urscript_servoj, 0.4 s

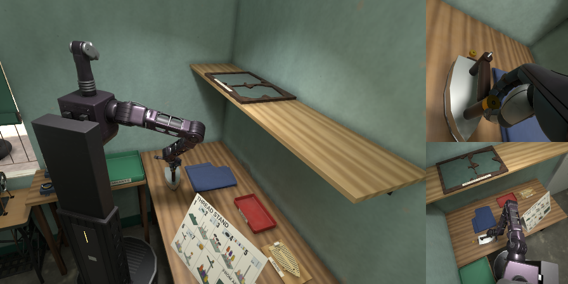R joints 54 76 -122 122 -18 -49 111, 299 -289 139, 0 0 -100, 100 -4 0, 18, tips 13 23 104, 20 54 105, 6 55 104, -8 34 52, -17 33 47. Torso joints 875. Base. Camera -794 -709 1048, 84 15 -51, 22 -97 8
servoj([0.9463, 1.3294, -2.1279, 2.1373, -0.3131, -0.8513, 1.9449])
rq_move(197)
set_thumb([0.013, 0.023, 0.104])
set_index([0.020, 0.054, 0.105])
set_middle([0.006, 0.055, 0.104])
set_ring([-0.008, 0.034, 0.052])
set_little([-0.017, 0.033, 0.047])
set_torso([0.875])
set_base([0.000, 0.000, 0.0000])

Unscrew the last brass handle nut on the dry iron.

servoj([1.1161, 1.3911, -2.1886, 1.9114, -0.5026, -0.0328, 1.4622])
rq_move(243)
set_thumb([0.014, 0.036, 0.100])
set_index([0.019, 0.047, 0.103])
set_middle([0.005, 0.048, 0.102])
set_ring([-0.008, 0.034, 0.049])
set_little([-0.017, 0.033, 0.043])
set_base([0.000, 0.000, 0.0003])
